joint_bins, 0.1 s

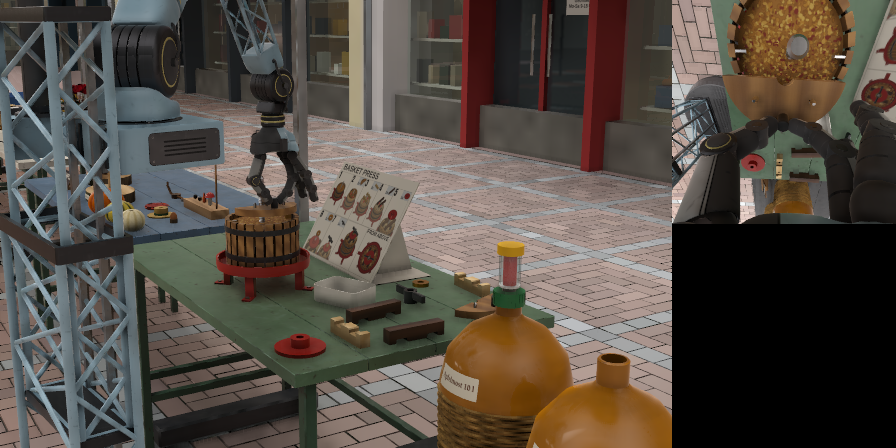R joints -45 45 -15 115 26 24 16, 548 316 260, 0 -1 -100, 100 -10 0, 11, tips 0 -20 174, 30 95 176, 0 15 176, -30 95 176. Torso joints 702. Camera -624 -1579 707, 57 79 -23, 81 -58 -1

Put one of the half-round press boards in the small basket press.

127 130 128 124 128 130 129 0 128 128 128 128 128 128 128 128 128 128 128 128 128
